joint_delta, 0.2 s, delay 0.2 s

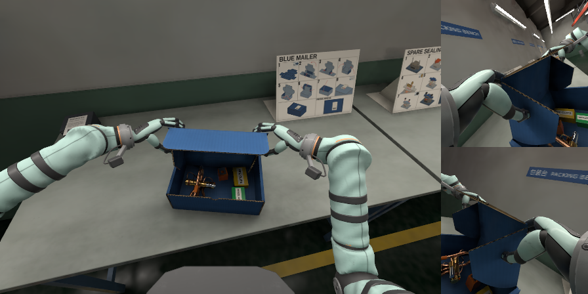R joints 16 12 5 123 87 -85 18, 442 -107 1070, 17 68 -72, 72 41 56, 41, tips 12 17 105, 17 71 106, 3 70 105. L joints 32 63 -33 114 116 -29 -9, 457 125 1072, 8 -69 -72, -65 52 -56, 56, tips 12 -7 105, 17 -75 106, 4 -75 105. Torso joints 316. Base. Head 0 45. Camera 103 1 1443, 66 0 -75, 0 -100 0

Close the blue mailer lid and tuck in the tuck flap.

R341510447536527729101497t500498500i500494500m500497500 L283356650538542471140493t501497500i500503500m500503500 B500500500
